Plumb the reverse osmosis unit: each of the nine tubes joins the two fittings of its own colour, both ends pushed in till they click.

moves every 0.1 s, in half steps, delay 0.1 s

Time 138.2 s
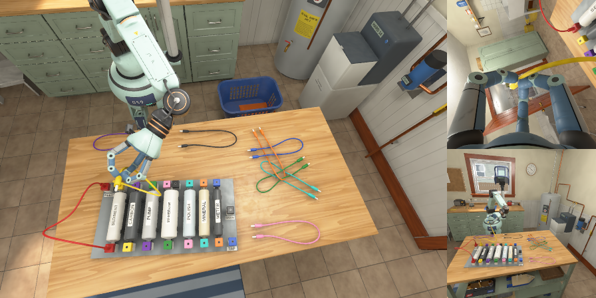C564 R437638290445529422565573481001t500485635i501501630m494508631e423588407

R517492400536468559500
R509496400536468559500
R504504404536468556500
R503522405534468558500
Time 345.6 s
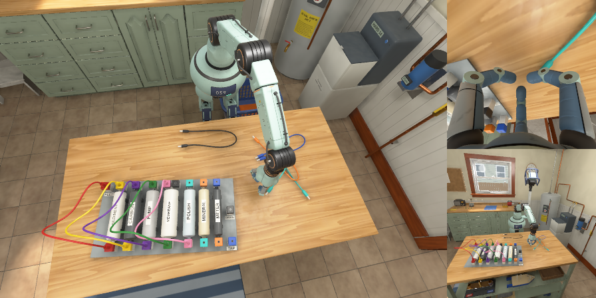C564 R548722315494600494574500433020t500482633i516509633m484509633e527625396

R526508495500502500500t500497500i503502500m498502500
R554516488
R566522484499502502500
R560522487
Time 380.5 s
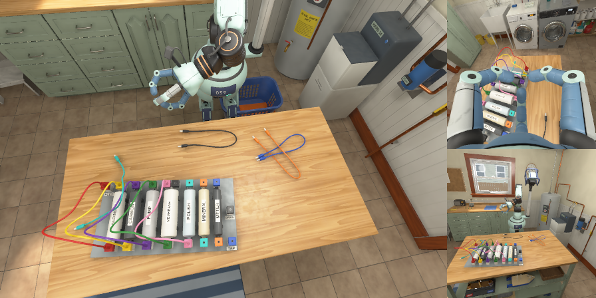C564 R454625345418543462497563578028t500478633i520510633m481511633e504570453

R456558509476538472500
R456558509476540472500i499500500
R457558508476540472500
R457556508476542475500
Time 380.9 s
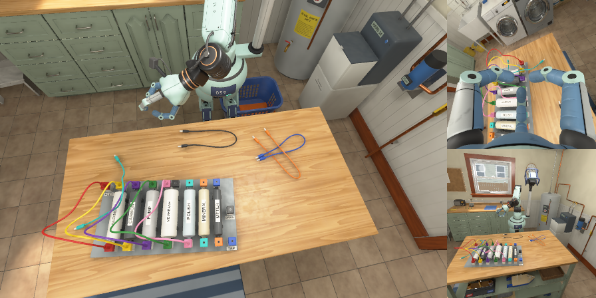C564 R444638347420556477533573560027t500478633i519511633m481510633e502573444

R458556509475542477500
R458556509474544478500
R457554508475544479500
R457556508477544481500
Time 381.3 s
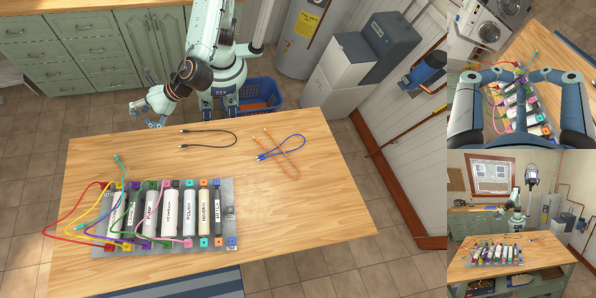C564 R435650349426566491561573531027t500478633i519511633m481510633e498577436

R457556508476546482500
R460554507475546484500
R458554509475546484500
R458554509476546485500
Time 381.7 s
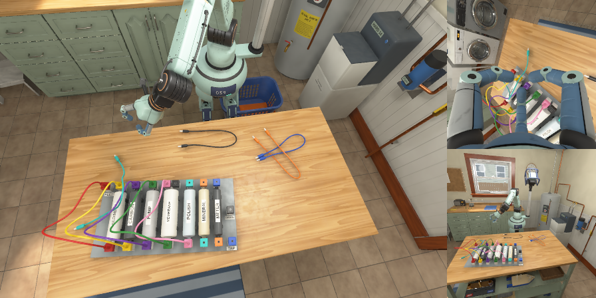C564 R425664352436577503576564489027t500478633i519511633m481510633e490583426

R458552509478546486500
R458554509478548486500
R458554509477548488500
R460552507478548489500
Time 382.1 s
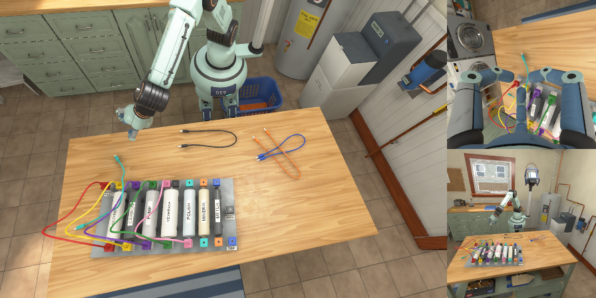C564 R417675354446584510573552456027t500478633i519511633m481510633e484588422

R460552507478548489500
R458554509478550489500
R458554509478550489500
R458554509480548490500
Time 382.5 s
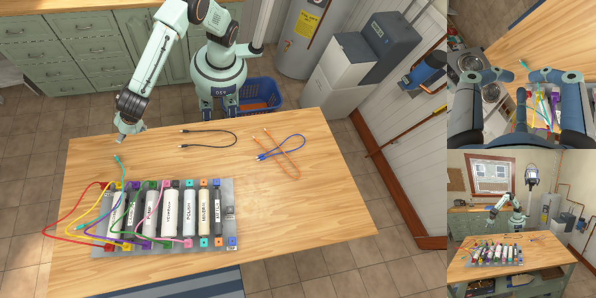C564 R408687355458590514554537424027t500478633i519511633m481510633e475595417

R464546508483542493500
R479526505489526494500
hold
hold
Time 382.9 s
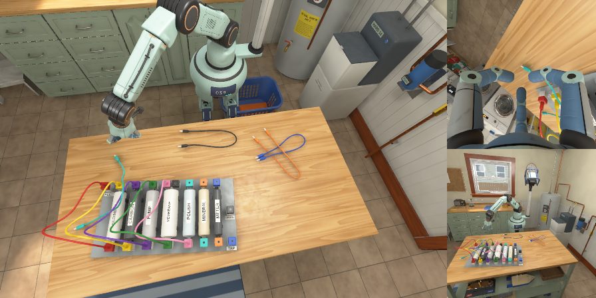C564 R402695357467593514535526410027t500478633i519510633m481510633e467602415

R502500501
R494508501498506499500
R479526505491524496500
R464544508486542492500
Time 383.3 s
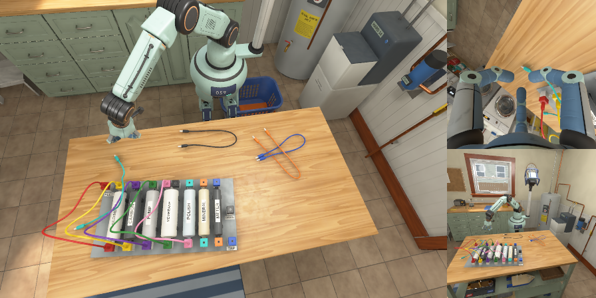C564 R401697357469594514528523407027t500478633i519510633m481510633e465603414

R457554511483550490500
R458556509482552491500
R458554509482552491500
R460552510484550491500
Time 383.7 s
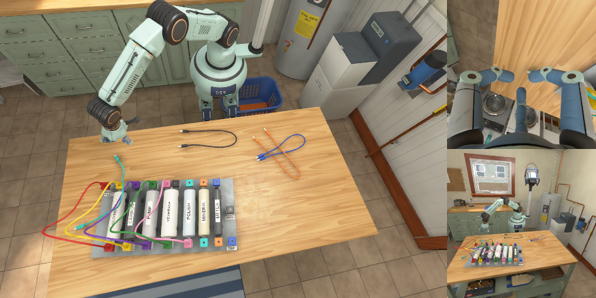C564 R392709359482598511492510401027t500478633i519510633m481510633e455613413

R459554512484552491500
R461550509484548491500
R471538506488536493500
R482524504492522497500
